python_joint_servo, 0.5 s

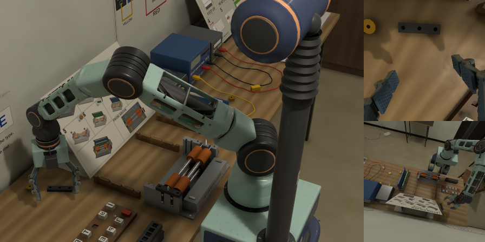R joints -28 52 -24 85 26 49 41, 590 119 59, 1 0 -100, -72 -70 -1, 98. Torso joints 372. Base. Camera -280 976 1150, 38 -72 -58, -88 -47 0
arm.servo_j([-0.484, 0.902, -0.423, 1.481, 0.448, 0.848, 0.708])
arm.gripper.move(0.098)
torso.move(0.372)
base.move(0.000, 0.000, 0.000)

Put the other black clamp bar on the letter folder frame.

arm.servo_j([-0.415, 0.965, -0.485, 1.354, 0.497, 0.936, 0.894])
